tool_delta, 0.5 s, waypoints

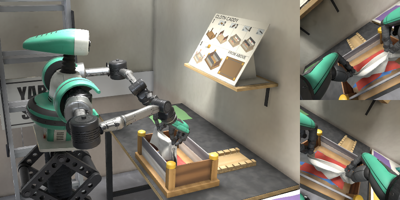R 119 669 1356, -11 98 15, 92 4 39, 0, tips 15 38 125, 25 49 125, 6 49 126, -10 43 56, -22 42 51. L 59 668 1497, 1 99 -12, -93 -3 -38, 0, tips 9 -41 124, 23 -44 124, 6 -57 124, -10 -43 56, -22 -42 51. Base. Camera 1660, 1 34 94, 100 -2 0

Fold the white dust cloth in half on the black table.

R501486501501499500500t506543475i492480489m498479486r500500500l500500500 L499509515490501499500t507480492i497506497m500508497r500500500l500500500 B500500500
